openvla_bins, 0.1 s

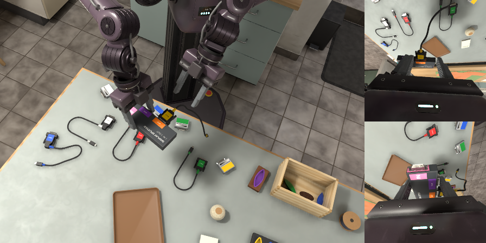R -116 -15 944, 16 67 73, 64 -64 44, 66. L 12 -72 932, -43 75 51, 75 60 -26, 56. Camera 1895, 10 -49 -87

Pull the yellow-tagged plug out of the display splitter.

130 128 128 128 128 128 130 127 129 128 128 128 128 129
